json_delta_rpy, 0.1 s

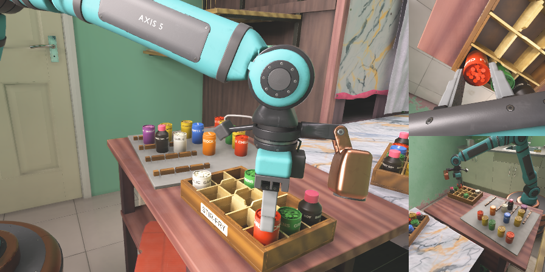R 621 -570 80, 0 0 -100, 66 75 0, 40. Camera 332 -891 347, 44 84 -31, 89 -46 2

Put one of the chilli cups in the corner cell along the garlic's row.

{"arm": {"position": {"x": 0.3, "y": -0.3, "z": -2.0}, "grip": 0.33}}
